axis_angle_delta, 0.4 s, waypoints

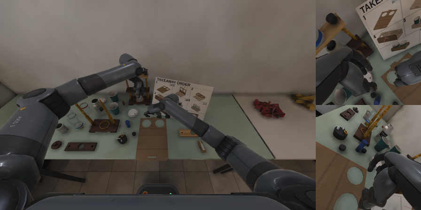R 567 32 896, 6 3 -100, 21 98 4, 28, tips 18 16 108, 27 77 109, 6 44 75, -13 40 67. L 636 119 1051, -47 1 -88, -87 14 46, 30, tips 17 -23 124, 26 -70 124, 6 -70 124, -13 -41 67. Base. Head 0 49. Camera 129 -1 1527, 66 0 -75, 0 -100 0

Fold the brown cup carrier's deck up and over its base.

right position: 0.5 0.5 -9.8; rotation: 0.12 0.99 0.01 3.3; gripper: 2.8; thumb: -0.1 -0.1 0.0; index: 0.1 0.0 0.0; middle: 0.0 0.0 0.0; ring: 0.0 0.0 0.0
left position: 0.0 0.0 0.0; gripper: 3.0; thumb: 0.0 0.0 0.0; index: 0.0 0.0 0.0; middle: 0.0 0.0 0.0; ring: 0.0 0.0 0.0
base: 0.0 0.0 0.0
